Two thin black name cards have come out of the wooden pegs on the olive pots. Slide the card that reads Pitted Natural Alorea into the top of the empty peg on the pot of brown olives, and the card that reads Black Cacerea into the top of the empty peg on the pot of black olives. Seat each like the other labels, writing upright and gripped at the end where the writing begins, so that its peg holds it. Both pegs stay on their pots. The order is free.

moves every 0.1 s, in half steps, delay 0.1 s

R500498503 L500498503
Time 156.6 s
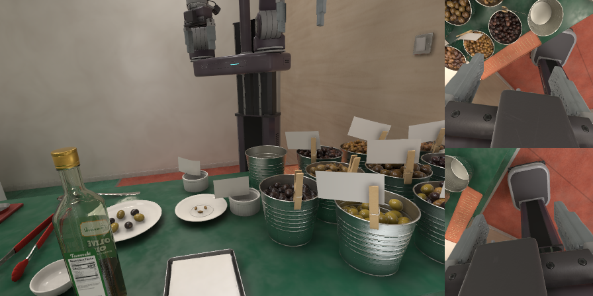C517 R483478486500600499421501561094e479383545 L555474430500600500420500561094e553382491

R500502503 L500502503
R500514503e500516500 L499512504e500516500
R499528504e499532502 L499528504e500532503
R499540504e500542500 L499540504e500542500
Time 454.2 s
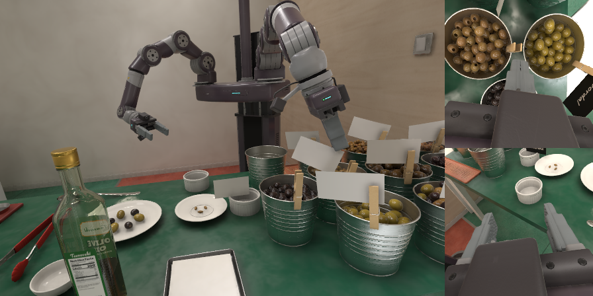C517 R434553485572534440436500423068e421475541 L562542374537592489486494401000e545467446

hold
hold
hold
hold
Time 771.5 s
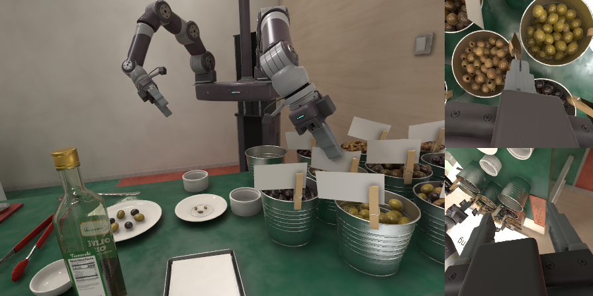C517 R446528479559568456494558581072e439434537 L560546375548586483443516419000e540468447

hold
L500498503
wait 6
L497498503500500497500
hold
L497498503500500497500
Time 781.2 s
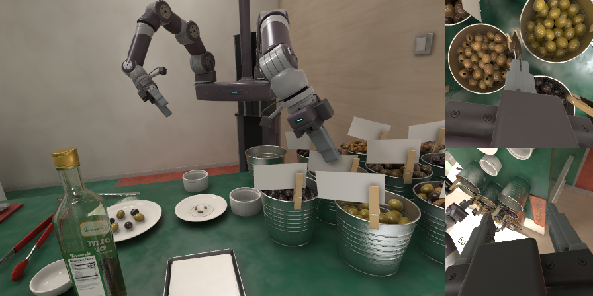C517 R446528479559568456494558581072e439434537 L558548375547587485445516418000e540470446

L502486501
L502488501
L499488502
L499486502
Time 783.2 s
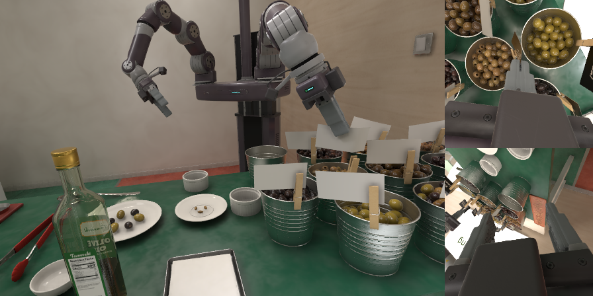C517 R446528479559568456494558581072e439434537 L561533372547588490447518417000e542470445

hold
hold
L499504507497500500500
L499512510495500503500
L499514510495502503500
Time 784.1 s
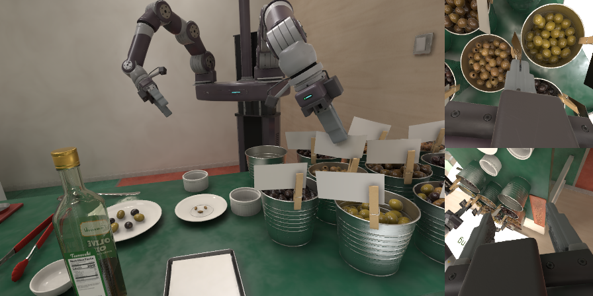C517 R446528479559568456494558581072e439434537 L561537373546588487447515417000e542466447

L498514506
L499512507
L500508506
L499508504
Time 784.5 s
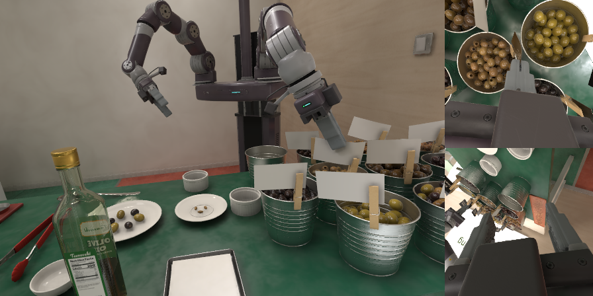C517 R446528479559568456494558581072e439434537 L561541374546588487447515417000e542467446

L499508504
L499508504
L499508504
L499508504
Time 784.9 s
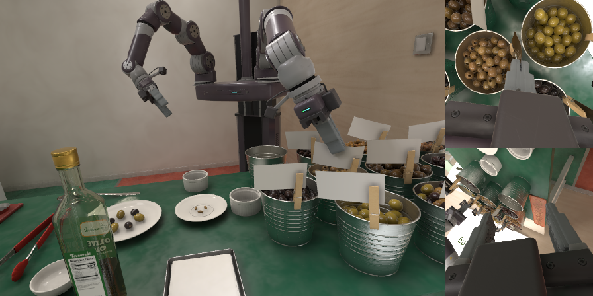C517 R446528479559568456494558581072e439434537 L561543374546588487447515417000e542469446

L499506504
L500502506
hold
hold
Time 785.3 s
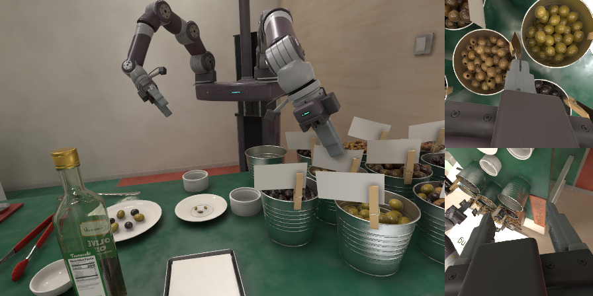C517 R446528479559568456494558581072e439434537 L560545374546588487447515417000e541469446

hold
hold
hold
L499498504498502499500
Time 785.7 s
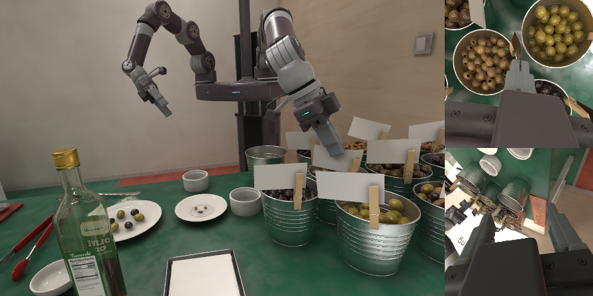C517 R446528479559568456494558581072e439434537 L561545374546588487447515417000e541469446

L498500506497506497500
L496500507498508496500
L496498507498508496500
hold
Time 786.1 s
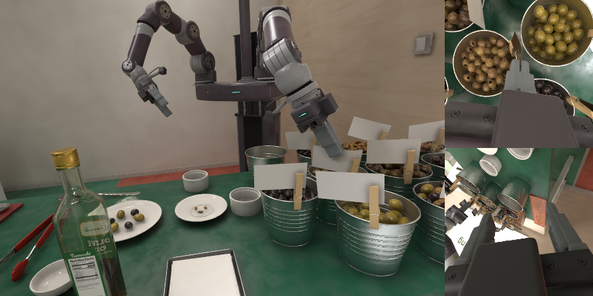C517 R446528479559568456494558581072e439434537 L560545375547587484444516419000e541467447

hold
L500498503
hold
hold
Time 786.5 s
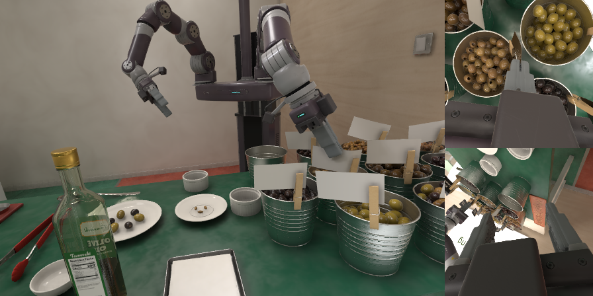C517 R446528479559568456494558581072e439434537 L560546375547586483443516420000e540466447

hold
L500498503500500500522
hold
hold
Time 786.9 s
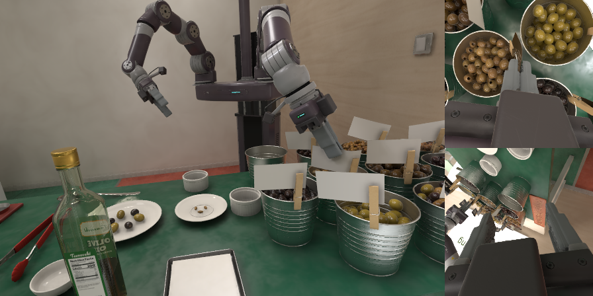C517 R446528479559568456494558581072e439434537 L560546375547586483443516420020e541466447

hold
hold
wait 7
L497490497
L494484495
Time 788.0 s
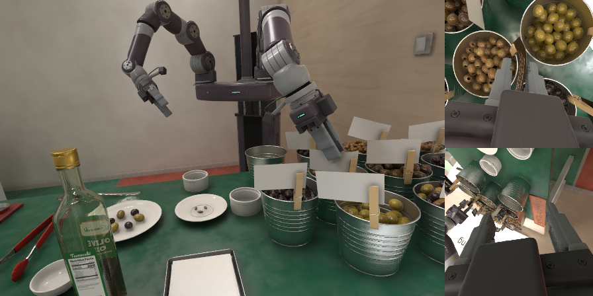C517 R446528479559568456494558581072e439434537 L560546375547586483443516420022e541466447

L494476495
L497470497
L500466497
L501470498
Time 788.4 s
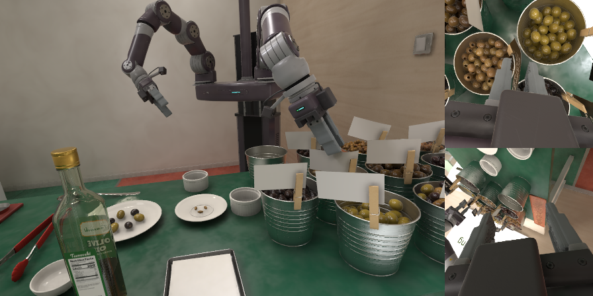C517 R446528479559568456494558581072e439434537 L559541373547586483443516420022e540466447

L511482494
L522492487
L530500481
L534502479500500500478
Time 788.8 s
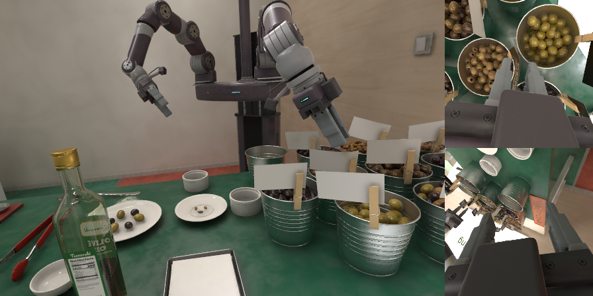C517 R446528479559568456494558581072e439434537 L561537371547586483443516420022e541467446

L529504485
L517506493
L507504501
L502500504
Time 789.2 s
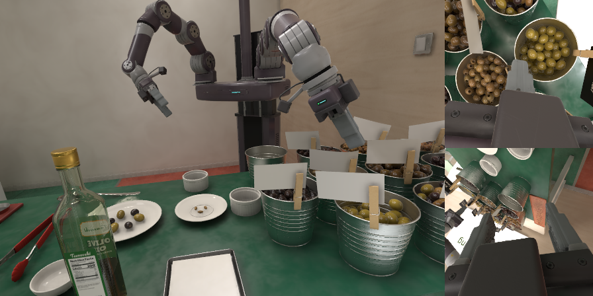C517 R446528479559568456493558581072e439434537 L567539367547587484443516420000e545475444

hold
L500498503
hold
hold
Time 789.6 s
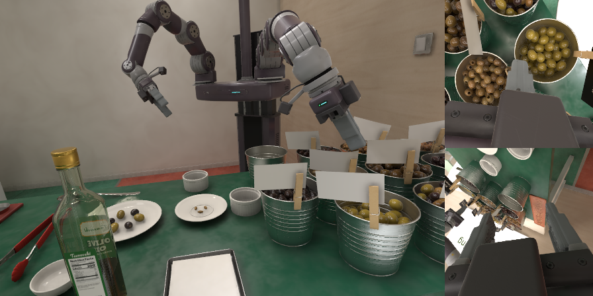C517 R446528479559568456494558581072e439434537 L567539367547586483443516420000e545475444

hold
L499500507
L499502507
L500502506
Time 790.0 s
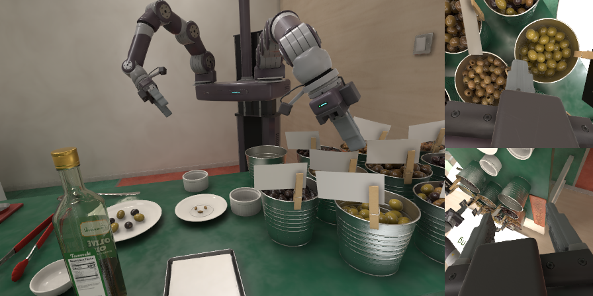C517 R446528479559568456494558581072e439434537 L567540367547586483443516420000e545475444

L500502506
hold
hold
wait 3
L500498506
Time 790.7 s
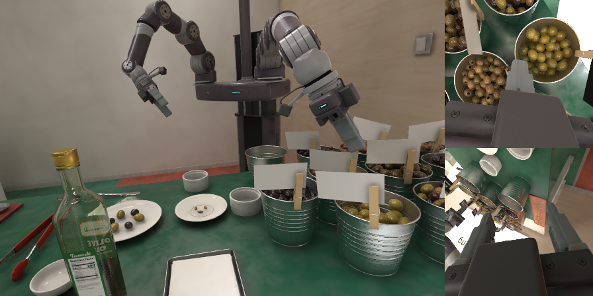C517 R446528479559568456494558581072e439434537 L567541368547586483443516420000e545475444

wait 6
L499498504
hold
hold
L500498503
hold
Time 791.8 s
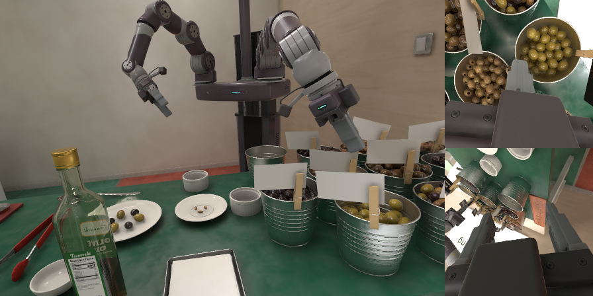C517 R446528479559568456494558581072e439434537 L567541368547586483443516420000e545474445

hold
hold
hold
L500498506
hold
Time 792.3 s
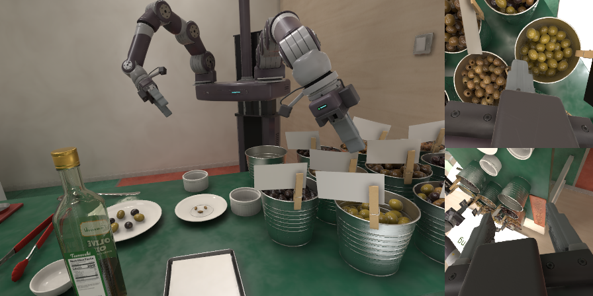C517 R446528479559568456494558581072e439434537 L567541368547586483443516420000e545475444

hold
hold
hold
hold
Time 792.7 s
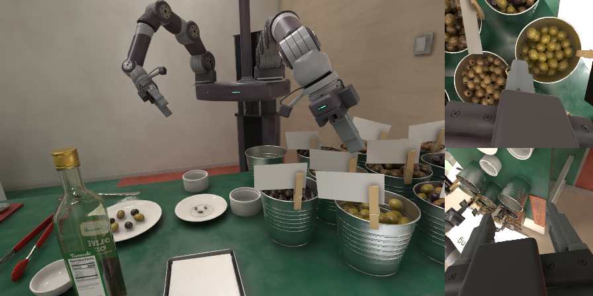C517 R446528479559568456494558581072e439434537 L567541368547586483443516420000e545474445

hold
L500498503
hold
hold
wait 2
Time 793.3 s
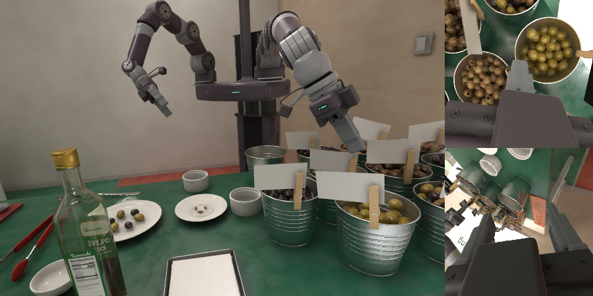C517 R446528479559568456494558581072e439434537 L567541368547586483443516420000e545475444

hold
L499500504
hold
hold
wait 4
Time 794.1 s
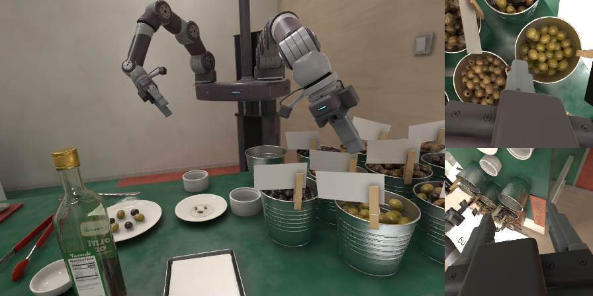C517 R446528479559568456494558581072e439434537 L567541368547586483443516420000e545475444

L500498506
L500500506
hold
hold
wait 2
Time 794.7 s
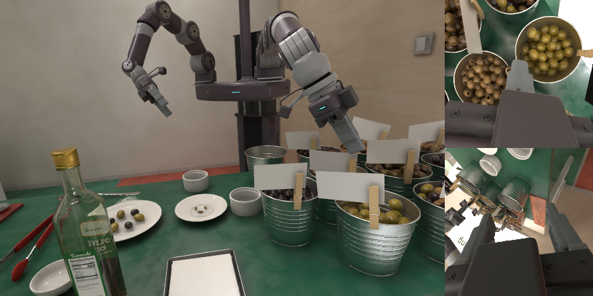C517 R446528479559568456494558581072e439434537 L567542368547586483443516420000e545474445

hold
hold
L502502504
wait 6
L502502504
hold
hold
hold
hold
hold
L502504504
hold
hold
hold
L502504504
hold
hold
hold
L502504504
hold
hold
L500504506
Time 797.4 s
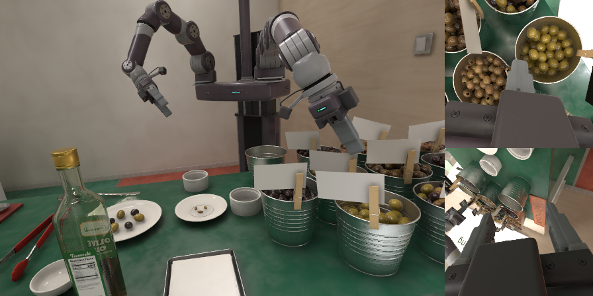C517 R446528479559568456494558581072e439434537 L567542368547586483443516420000e545475445

hold
L502504504
hold
hold
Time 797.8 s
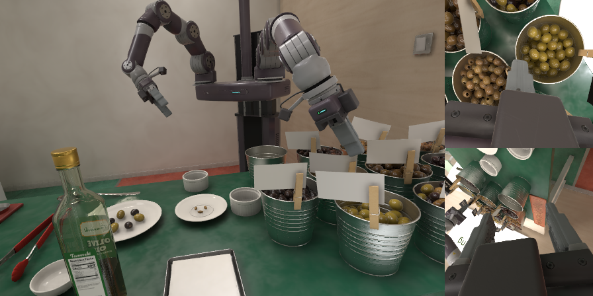C517 R446528479559568456493558581072e439434537 L567543368547587483443516420000e545475445

hold
hold
hold
hold
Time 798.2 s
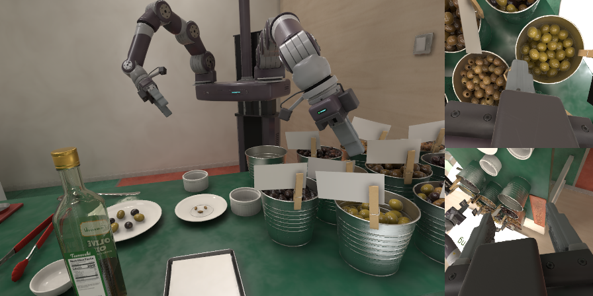C517 R446528479559568456494558581072e439434537 L567543368547586483443516420000e545475445

hold
hold
hold
hold
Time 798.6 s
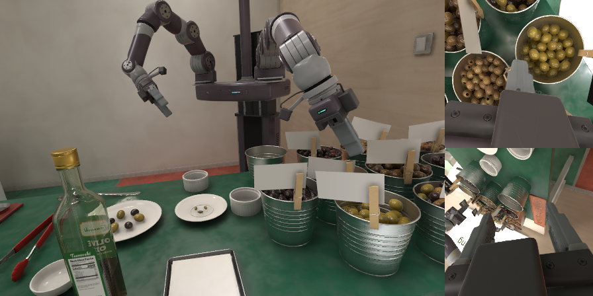C517 R446528479559568456494558581072e439434537 L567543368547586483443516420000e545475445

hold
hold
L499496504
L495492509497500500500
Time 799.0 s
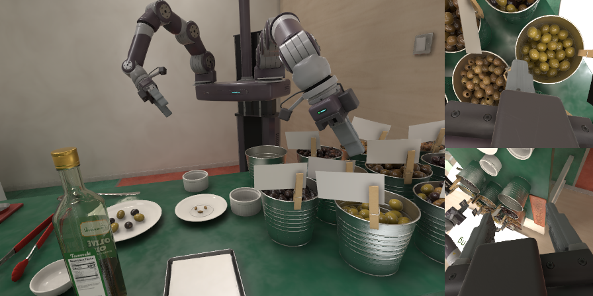C517 R446528479559568456494558581072e439434537 L567543368547586483443516420000e545475445

L488490516494500500500
L482492521492500501500
L478498526490500502500
L475504529490500502500
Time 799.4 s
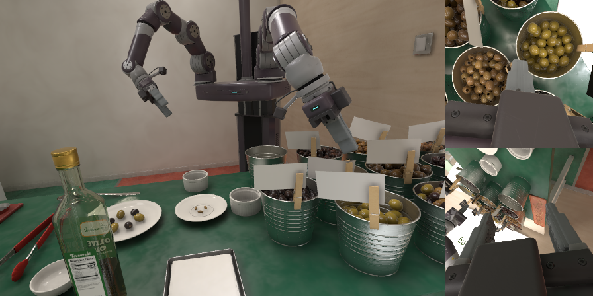C517 R446528479559568456493558581072e439434537 L565542371547586479443512419000e544467446

L475504529490500502500
L478506526490500502500
L483508522492500501500
L490516515494498500500
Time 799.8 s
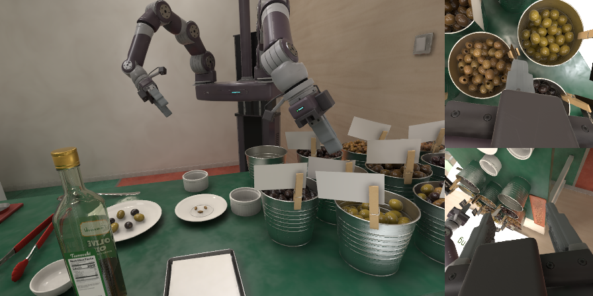C517 R446528479559568456493558581072e439434537 L560544376546584473442505418000e541459450

L495522509
L499522504
L502520504
L503528505
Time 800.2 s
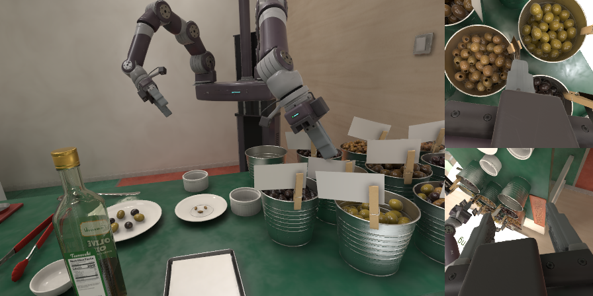C517 R446528480559568456494558581072e439434537 L558547377546584471443503418000e540460450

L505536507
L505538507
hold
L508536512507500501500
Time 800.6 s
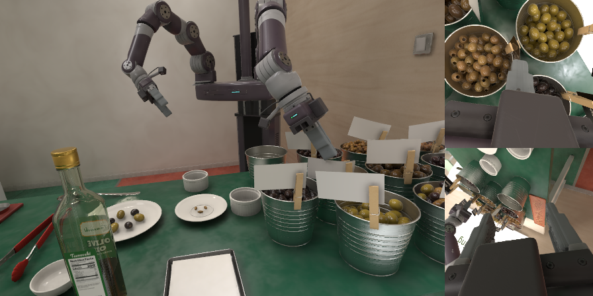C517 R446528480559568456494558581072e439434537 L558547376547583469443501418000e539461450

L509536514
hold
hold
hold
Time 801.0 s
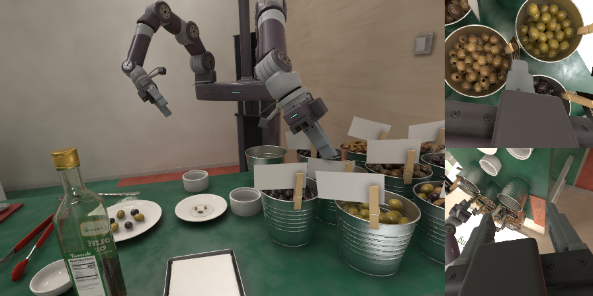C517 R446528480559568456494558581072e439434537 L558547376546583469443501418000e539461450

hold
hold
hold
hold
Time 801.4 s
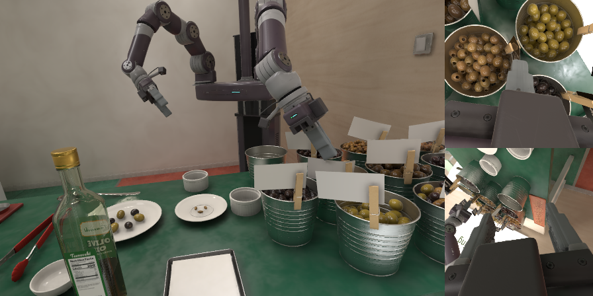C517 R446528480559568456494558581072e439434537 L558547376546583469443501418000e539461450

hold
hold
hold
hold
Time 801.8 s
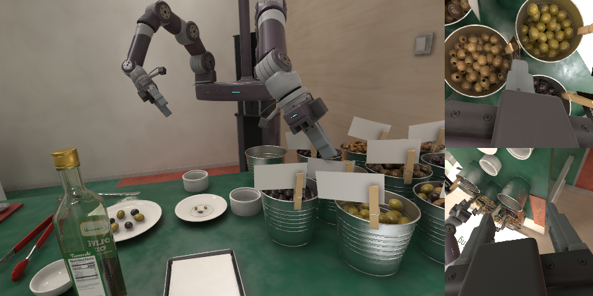C517 R446528480559568456494558581072e439434537 L558547376546583469443502418000e539461450

hold
hold
hold
hold
hold
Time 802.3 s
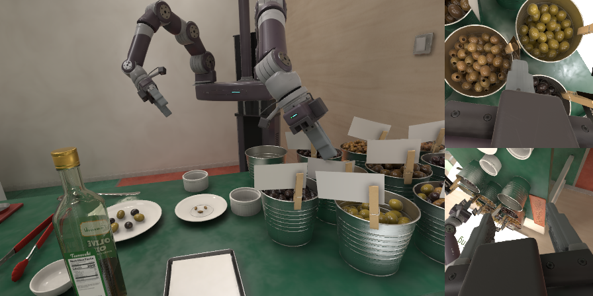C517 R446528480559568456494558581072e439434537 L558547376546583469443502418000e539461450

L506530511
L506522511
L505514510
L503506508
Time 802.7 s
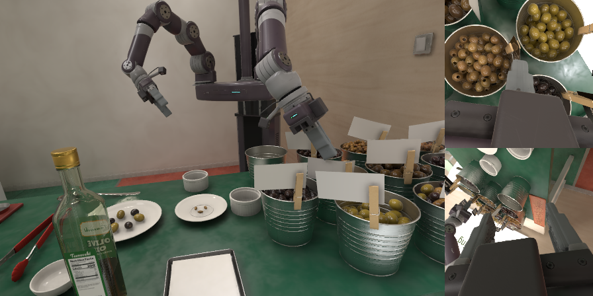C517 R446528480559568456494558581072e439434537 L558547376546583470443502418000e539460450

L502500507
L500494506
L499488504
L499484502
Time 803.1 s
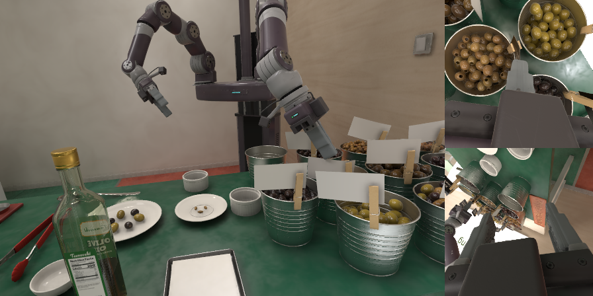C517 R446528479559568456494558581072e439434537 L558547377546584472443504418000e540459450

L499488502
L499490502
hold
hold
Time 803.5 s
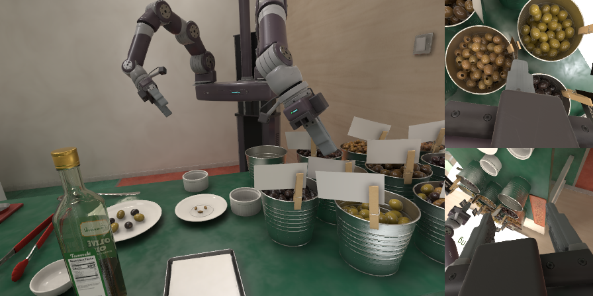C517 R446528479559568456494558581072e439434537 L558545377546584472443504418000e539458451

hold
hold
hold
hold
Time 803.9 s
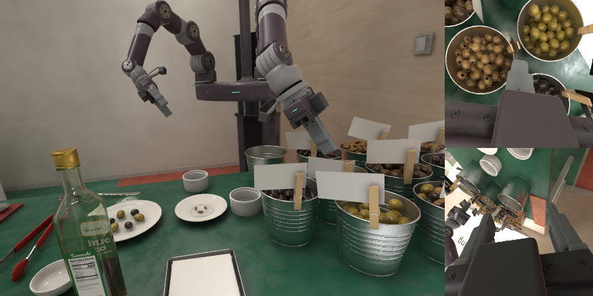C517 R446528479559568456494558581072e439434537 L558545377546584472443504418000e539458451

hold
hold
L500500503
hold
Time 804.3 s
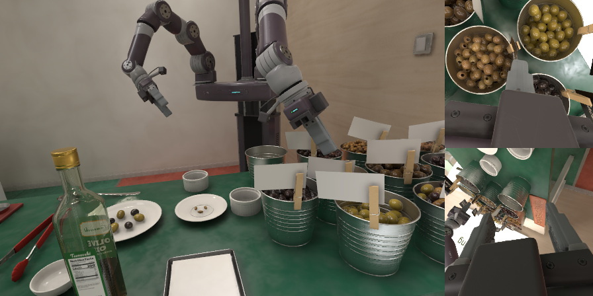C517 R446528479559568456494558581072e439434537 L558545377546584472443504418000e539458451

hold
hold
hold
hold
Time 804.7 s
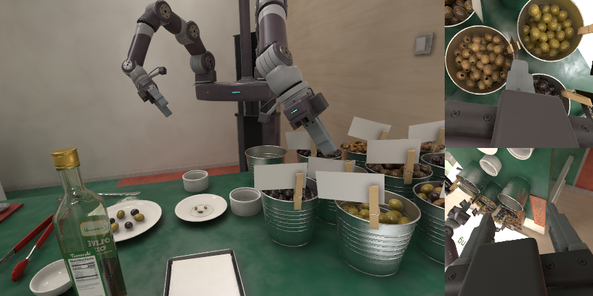C517 R446528479559568456494558581072e439434537 L558545377546584472443504418000e539458451

hold
hold
hold
hold
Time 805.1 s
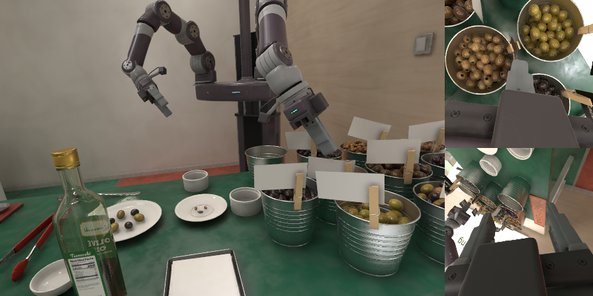C517 R446528479559568456494558581072e439434537 L558545377546584472443504418000e539458451

L500496503500500500522
hold
hold
hold
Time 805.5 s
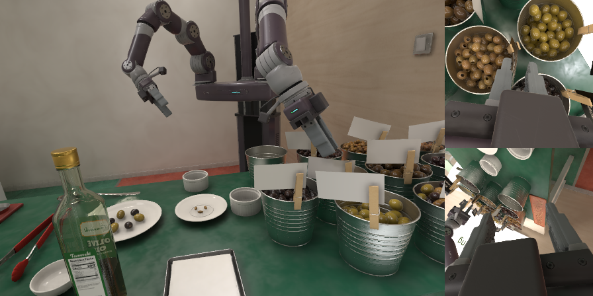C517 R446528479559568456494558581072e439434537 L558545377546584472443504418022e540458451

hold
hold
L500500503
L503506503
